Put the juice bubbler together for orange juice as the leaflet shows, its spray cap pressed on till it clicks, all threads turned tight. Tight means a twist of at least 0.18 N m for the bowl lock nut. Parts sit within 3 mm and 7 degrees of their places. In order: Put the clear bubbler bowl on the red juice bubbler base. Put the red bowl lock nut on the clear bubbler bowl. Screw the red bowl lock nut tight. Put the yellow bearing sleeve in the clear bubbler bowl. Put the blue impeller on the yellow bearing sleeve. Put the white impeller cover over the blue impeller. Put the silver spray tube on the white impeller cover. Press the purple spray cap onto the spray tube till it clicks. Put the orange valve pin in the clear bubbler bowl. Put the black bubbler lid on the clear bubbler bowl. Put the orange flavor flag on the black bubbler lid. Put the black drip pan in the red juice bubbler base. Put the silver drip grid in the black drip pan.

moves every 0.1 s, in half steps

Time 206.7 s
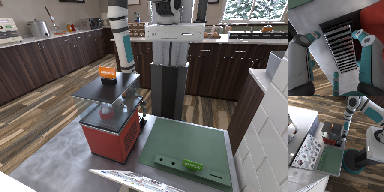C532 R475635412496599491400497505134t500425647i572476647m545562647r456560646l429477646e477470417

Rt500501500i495502500m497496500
Rt500503500i495502500m497495500r502497500l504501500
Rt500506500i499500500m500499500r504495500l506502500
Rt500509500r505493500l509503500
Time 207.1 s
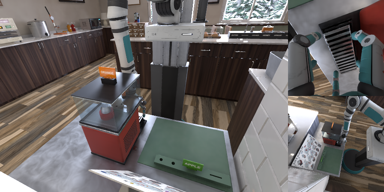C532 R475635412496599490400497505126t500429647i569478646m543558646r459556646l434478646e477470417

Rt500510500m500501500r506492500l510503500
Rt500508500r507491500l511504500
Rt500506500r507491500l511504500
Rt500505500r507491500l511504500
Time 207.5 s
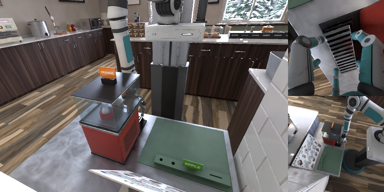C532 R475635412496599490400497505111t500439647i570477646m543559646r467546646l447483646e477470417

Rt500504500r507491500l511503500
Rt500505500r507490500l511503500
Rt500505500r507490500l511504500
Rt500507500r502496500l504502500
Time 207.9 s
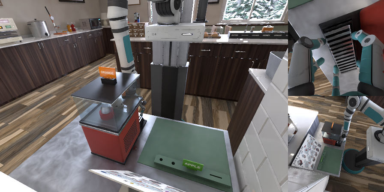C532 R475635412496599490400497505098t500445647i570477646m543559646r475534646l460487646e477470417

Rt500509500r503496500l504502500
R500498502t500510500l503501500
Rt500511500
Rt500501500i496501501m497497501
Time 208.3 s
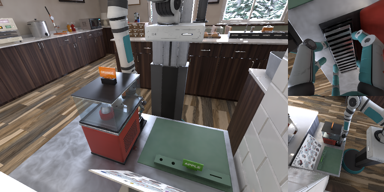C532 R475635412496599491400497505088t500457647i570477646m544559646r476531647l464489646e477470417

Rt500502499i489503501m493491501r505494498l507502498
Rt500506497i481506501m488485501r509489495l513504495
Rt500510496i477507500m486481500r512486493l516505494
Rm487483500l511503496
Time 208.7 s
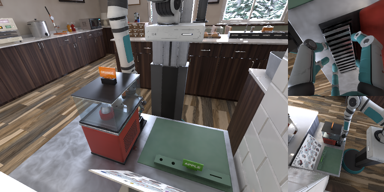C532 R475634412496599490400496505077t500459645i566480647m541555647r479523644l475492642e477470417

Rr509494496l505501498
hold
hold
Rl499500500
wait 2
R500490502498502500500
R501482504496502501500
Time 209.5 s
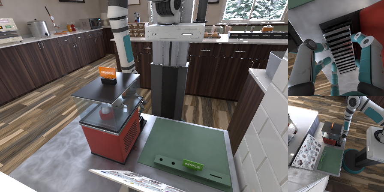C532 R476634412496599490400496505074t500460645i566481647m540552647r479519643l479493640e477470418

R498478502494500501500
R498480502494500501500
R500486500494500501500
R500490502492500500500
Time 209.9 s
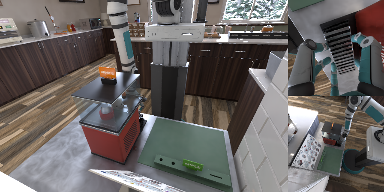C532 R475630412495599486400496505073t500460645i565482647m540551647r478518642l479493640e476466419

R503494503492500500500
R503494503492500500500
R502494502492500500500
R502494502492498500500
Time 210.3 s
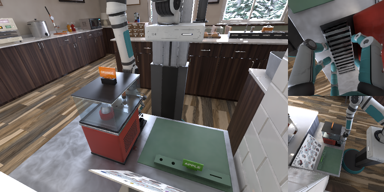C532 R476629412495598480400496505073t500460645i565483647m539551647r478518642l479493640e475466421

R503494503492498500500
R503494503494500499500
R502496502496500501500
hold
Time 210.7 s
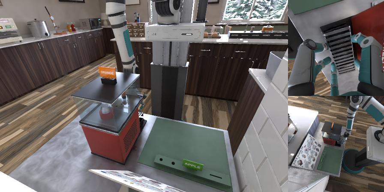C532 R476628412495597475400496505073t500460645i565483647m539551647r478518642l479493640e473466422

hold
hold
hold
R497500497498498500500
R496502491498496500500
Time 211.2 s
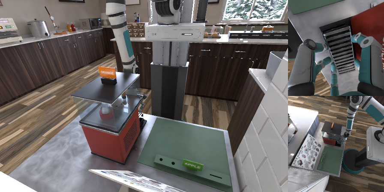C532 R476629411495597475400496504073t500460645i565483647m539551647r478518642l479493640e473466422

R496502491498496502500
R496504493498496502500
R495506497
R497508503
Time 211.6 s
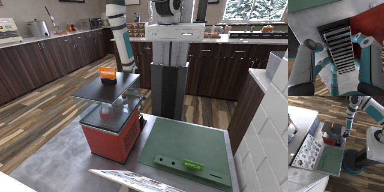C532 R475630410495596474400495502073t500460645i565483647m539551647r478518642l479493640e473468422

R498504509
R500500510500500502500
R502500508
R503502503503502503500
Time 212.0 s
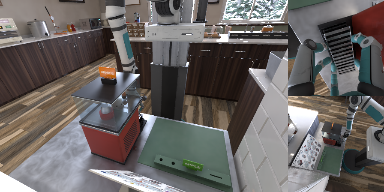C532 R475631411494597475400494502073t500460645i565483647m539551647r478518642l479493640e473469422

R502502500505502503500
R502502498504500501500
R500502500504500501500
R500502500506500501500
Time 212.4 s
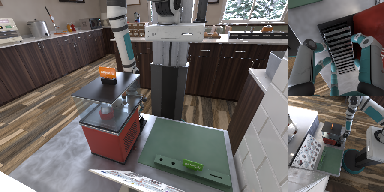C532 R475632411492597478400493502073t500460645i565483647m539551647r478518642l479493640e474469420

R502502498506500499500
R502502498504500499500
R500502500504500499500
R500500500506500499500
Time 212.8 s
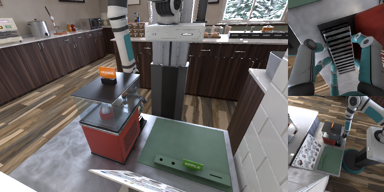C532 R475633411493598482400494502073t500460645i565483647m539551647r478518642l479493640e476469419

R500500500506500499500
R500500500504500499500
R500500500
hold
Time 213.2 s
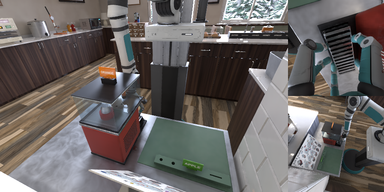C532 R475633410494599485400494501073t500460645i565483647m539551647r478518642l479493640e477469418

hold
Rt500503500i484502500m491491500r504500500l496499502
R500498502t500486503i495498501m498500501r491517506l476492508
Rt500468503i508494500m506511500r477537505l453485507
Rt500461501i512493500m509515499r474543502l450484503
